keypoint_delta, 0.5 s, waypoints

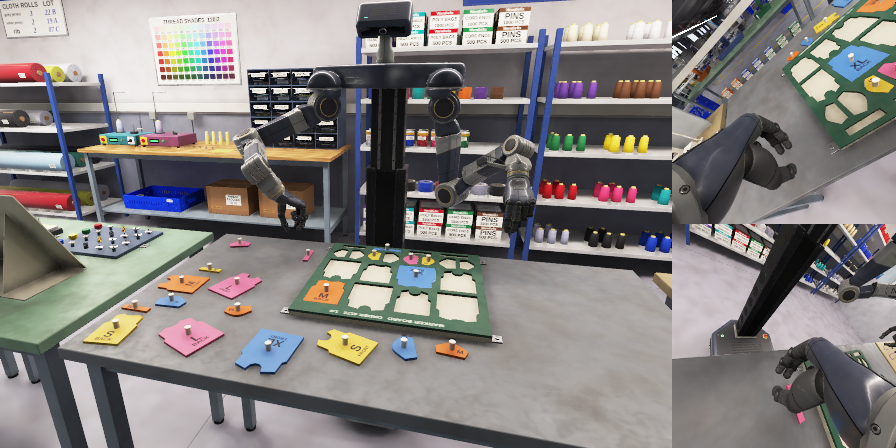R -146 436 1229, 0 100 1, 83 -1 56, 18, tips 15 31 124, 24 63 125, 6 64 125, -10 40 64, -22 39 58. L 497 394 1101, 0 100 0, 26 0 97, 21, tips 15 -28 125, 23 -65 125, 6 -65 125, -10 -41 66, -21 -39 60. Base. Camera 513, 0 33 94, 100 1 0

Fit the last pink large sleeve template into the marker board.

R322516537495500494502500500t500497500i500502500m500502500r500500502l500500502 L500500500499500496501500504t500499499i500501500m500501500r500500500l501500500 B500500500
